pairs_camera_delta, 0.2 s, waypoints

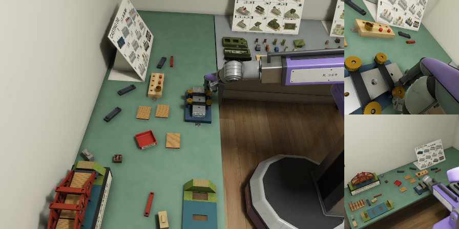R 172 -105 1296, -2 67 74, -44 -67 60, 17, tips 13 31 121, 24 61 122, 6 63 122, -8 28 65, -17 31 56. Base. Camera 975, 2 -66 -75

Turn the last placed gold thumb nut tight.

position x=+0 y=-1 z=+0 rotation rx=-0.1 ry=+28.2 rz=+30.8 grip=-16 thumb thumb_x=+6 thumb_y=+27 thumb_z=-12 index index_x=-2 index_y=-15 index_z=-5 middle middle_x=+0 middle_y=-14 middle_z=-6 ring ring_x=+0 ring_y=+0 ring_z=-1 little little_x=+0 little_y=+0 little_z=+0 | base forward=+0 left=+0 turn_left=+0.0
